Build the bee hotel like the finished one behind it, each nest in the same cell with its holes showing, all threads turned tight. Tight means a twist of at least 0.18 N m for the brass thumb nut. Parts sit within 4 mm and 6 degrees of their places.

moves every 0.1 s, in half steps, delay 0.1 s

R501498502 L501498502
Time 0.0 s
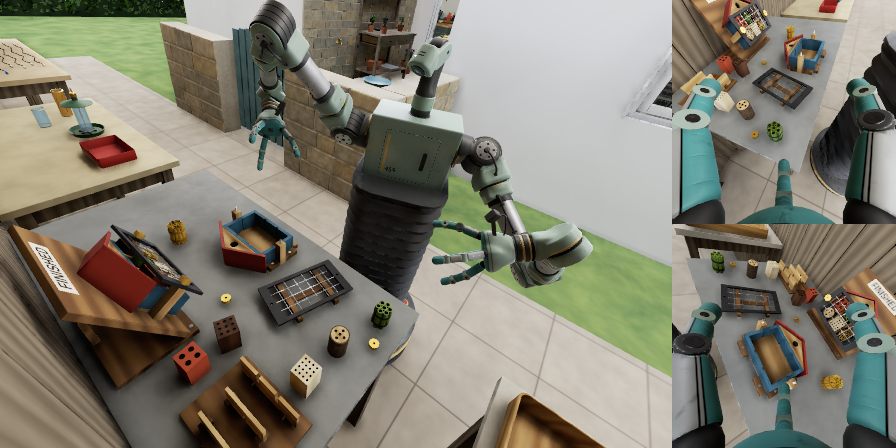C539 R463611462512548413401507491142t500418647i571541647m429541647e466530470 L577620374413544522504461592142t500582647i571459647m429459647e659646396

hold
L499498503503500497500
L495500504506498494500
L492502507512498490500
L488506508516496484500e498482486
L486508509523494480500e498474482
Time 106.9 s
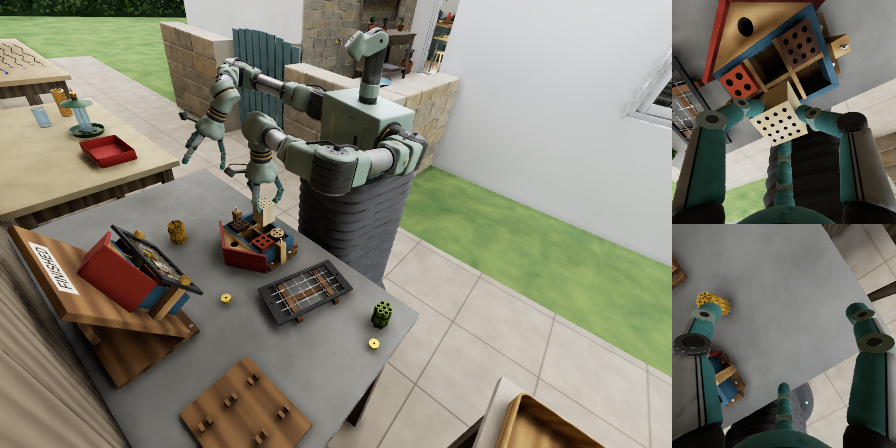C539 R396637491459588478517532593142t500418647i571541647m429541647e413585574 L460645444499600499423500563045t500524645i530484646m471484646e510582393

hold
L503504501
hold
Lt500492497i475506491
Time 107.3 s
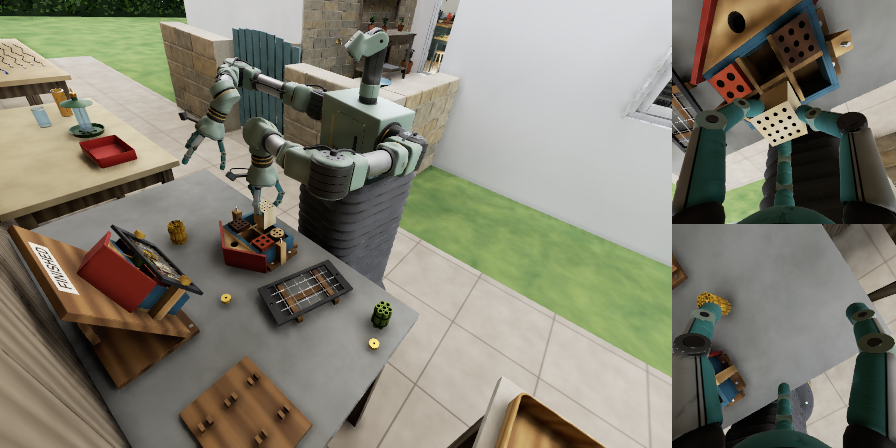C539 R396637491459588478517531593142t500418647i571541647m429541647e413585574 L460648445499600500423500563045t500524645i530484646m471484646e508585394

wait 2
Lt500493497m525506490
hold
L506498498
L505498496t500493498
hold
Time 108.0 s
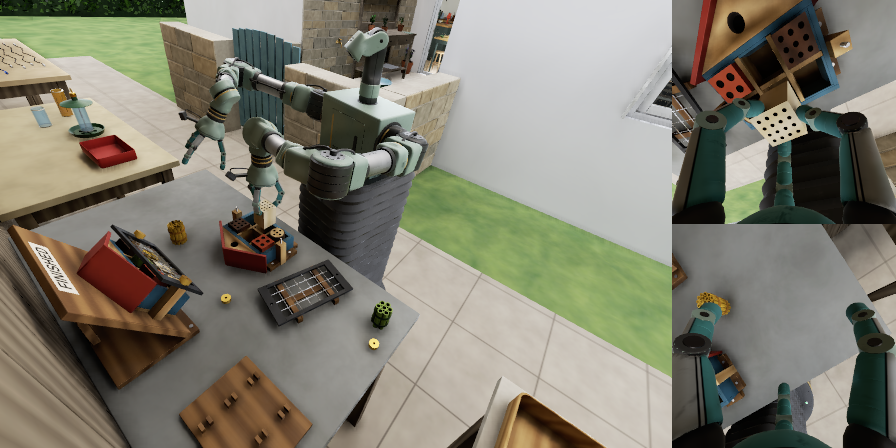C539 R396637491459588478517531593142t500418647i571541647m429541647e413585574 L460648445499600500423500563045t500524645i530483646m470484646e508585394

hold
hold
hold
L501506502499502496500t500494497
L499516504496502495500
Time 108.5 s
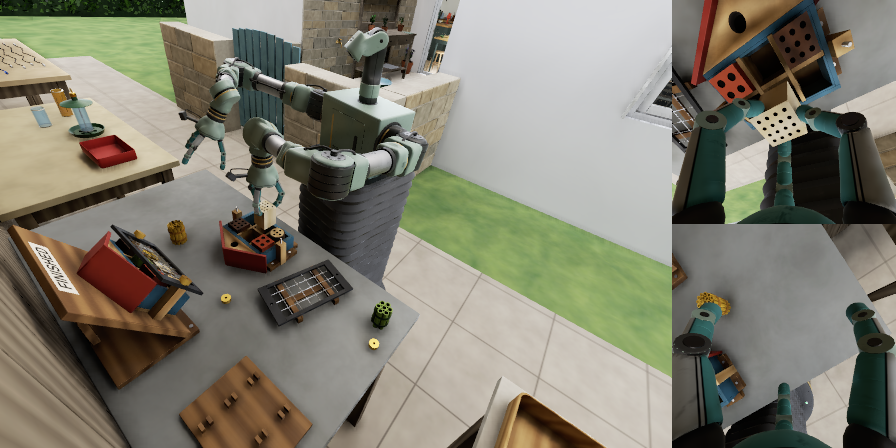C539 R396637491459588478517531593142t500418647i571541647m429541647e413585574 L460648444499600500423500563045t500524646i530484646m470484646e509585394

L499524504i475506491
L501526504497500497500t500494498
L503526501
L503530501m526505490
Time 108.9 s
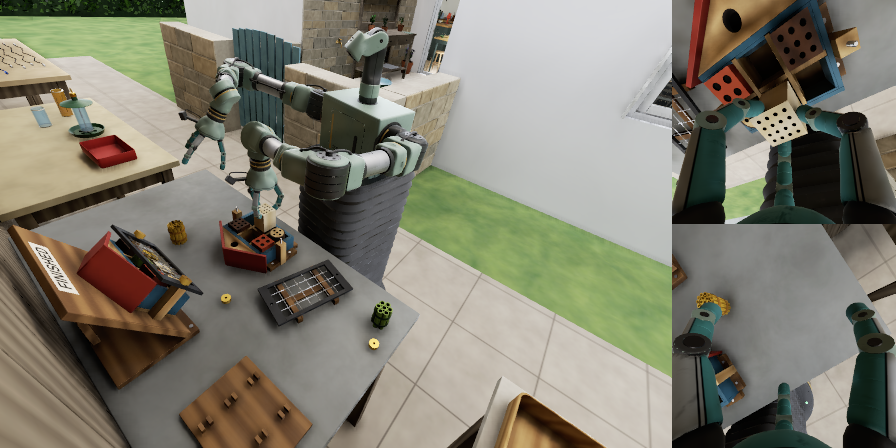C539 R396637491459588478517532593142t500418647i571541647m429541647e413585574 L459652445502600498423503564045t500524645i530484646m470484646e507586395

L504538499
L502544499
L502548499
L503546501t500495498
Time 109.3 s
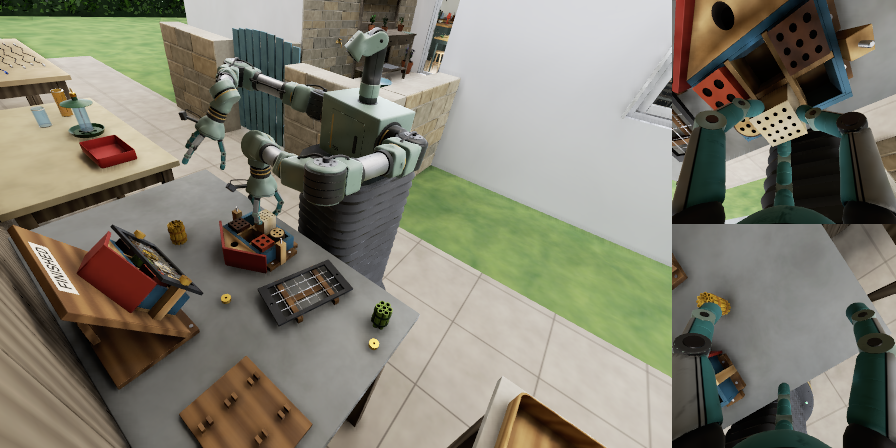C539 R396637491459588478517531593142t500418647i571541647m429541647e413585574 L459659445502600498423503564045t500524645i530484646m471484646e506590395

L503540501i474505490
L504532501
L504520499
hold
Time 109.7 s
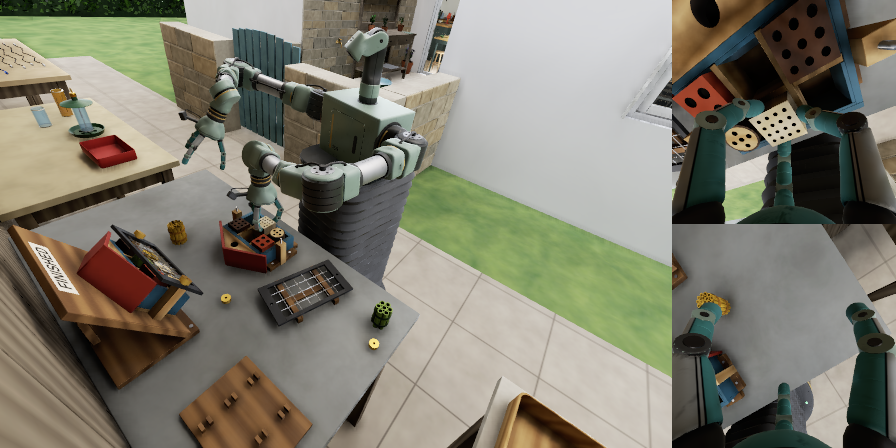C539 R396637491459588478517531593142t500418647i571541647m429541647e413585574 L459666445502600498423503564046t500524645i530483646m471484646e505595395

hold
Lt500495499
hold
hold
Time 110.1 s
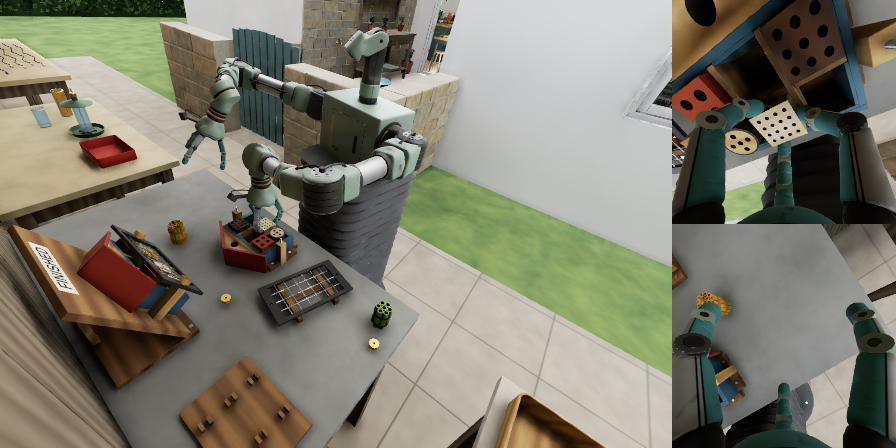C539 R396637491459588478517532593142t500418647i571541647m429541647e413585574 L459667445502600498423503564046t500524646i530483646m471484646e506596395

R504506472496504499500t500508500i493496500m507496500 L503496501t500498499i487504496m513504496
R504514440491508497500t500512500i490494500m510494500 Lt500500499i499500500m501500500
R504528400486512494500t500511500i490494500m510494500 L503494501t500502500i501499500m499499500
R504534375481516491500t500508499i491495499m509495499 L502488499t500503500i502498500m498498500
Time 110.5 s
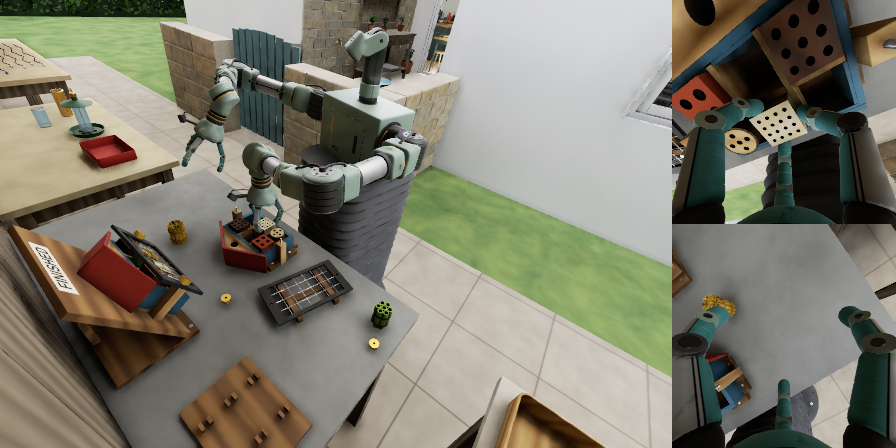C539 R396638486459588476520534592128t500428647i562536647m438536647e412585571 L459667445502600498423503564048t500525646i531483646m469483647e506596395

R503540358478518490500t500506500i491495500m509495500 L504466499t500504500i502498500m498498500
R504542354477520488500t500505500i490495500m509495500 L509442495501498502500t500512500i506496500m494496500
R505540358477518488500t500506500i490494500m510494500 L536428476498490513500t500517501i510494500m489493500
R506538368479518488500t500507500i490494500m510494500 L570430450494480527500i506496500m493495500e588470428
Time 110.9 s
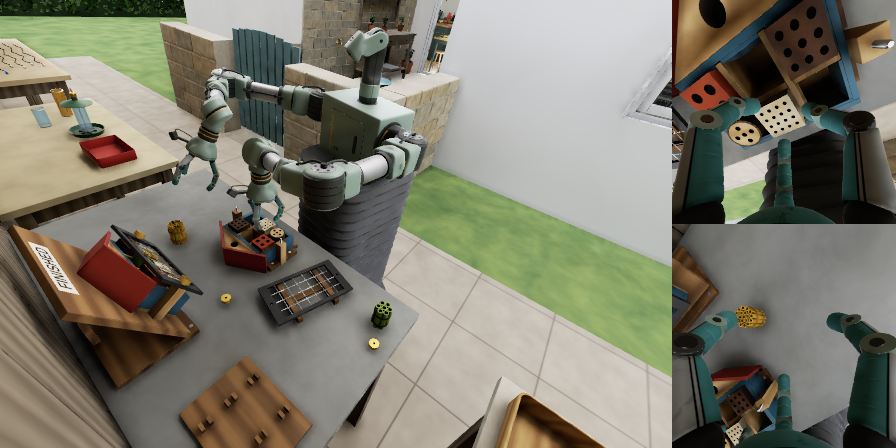C539 R396645463462588470531542585106t500436647i551530647m448530647e408590552 L460661445502600498423503563061t500534646i536480647m465480647e506593395

R507530389482514491500t500508500i496498500m504498500 L602450426492472540500m497498500
R508524412487512493500t500508500i496498500m504498500 L621470411493468544500t500503500
R506512446491506497500t500508500 L627488405496466533500
Rt500501500i493496499m507496499 L627496405500466515500
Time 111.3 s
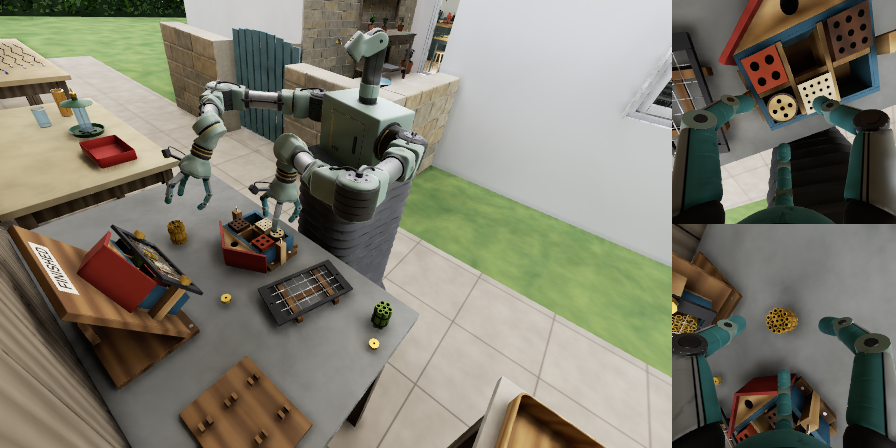C539 R397651445464587466540547578089t500446647i544526647m456526647e407597536 L475653433481598492415488551076t500545647i540477647m460477647e523589383

Rt500512499i479488496m521488496 L625500404505466494500
Rt500501500i499499500m501499500 L623500404509466481500
Rt500501500i507504501m494504501 L624498402511466475500
L624498402510466478500
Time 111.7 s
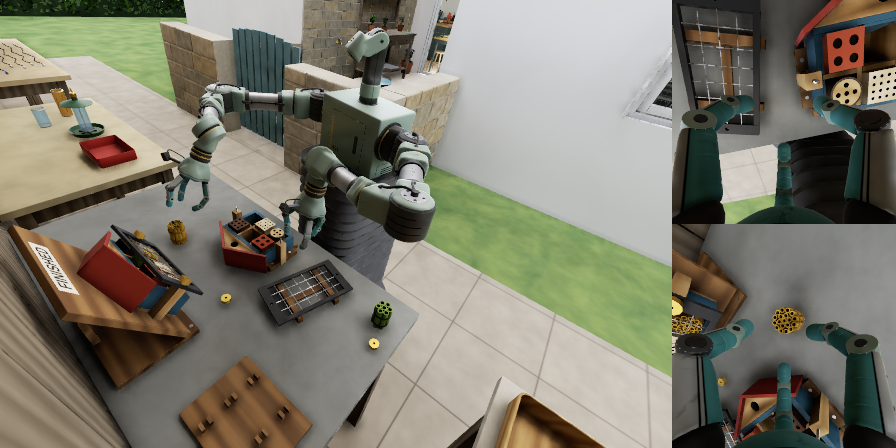C539 R397651443464586464541549577069t500452647i534520646m465520646e408598534 L495654417484598492407488534076t500545647i540477647m460477647e550591372

L625498399509466482500
Ri502501500m498501500 L626500401505466488500
L627500403502466493500
L627500403495466497500
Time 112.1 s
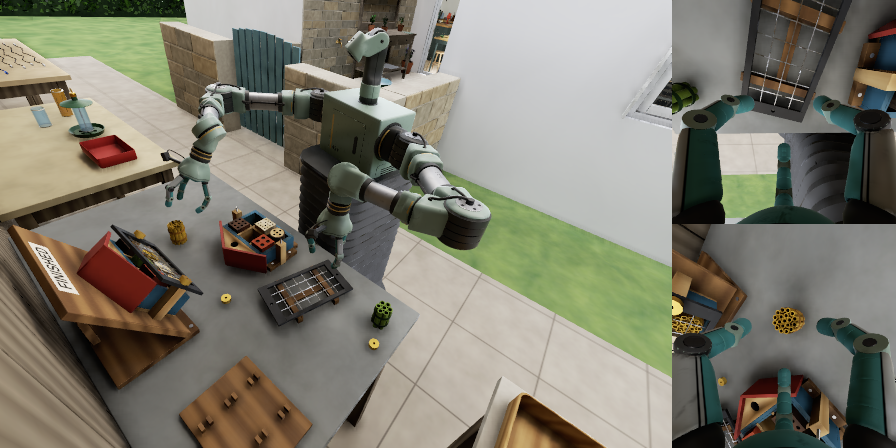C539 R397651443464586464541549577083t500451647i543525647m458525647e408598534 L516654401495600495401495515076t500545647i540477647m460477647e578591371

L625498404489466499500
L625498406485464500500
L620498409485466500500
L612498416488468502500
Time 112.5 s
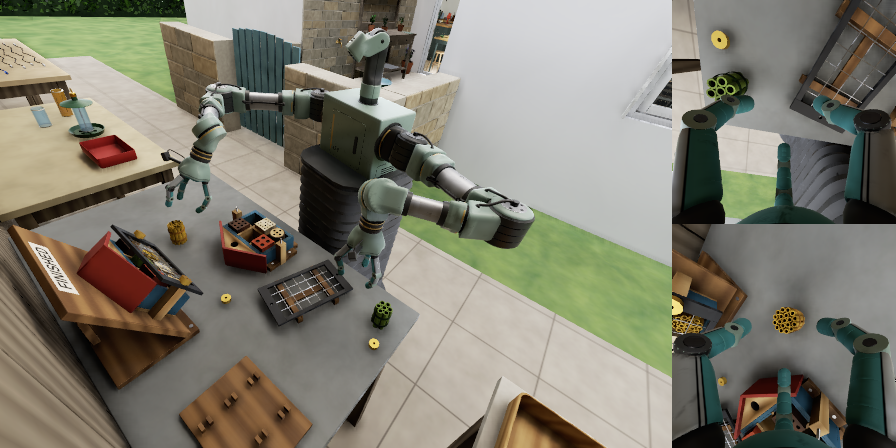C539 R398651443464586464541549577083t500451647i543525647m458525647e408598534 L539654383496599488400495493076t500545647i540477647m460477647e611595381

L593498429492474502500
L573498445496480501500
L546498467498488501500
hold
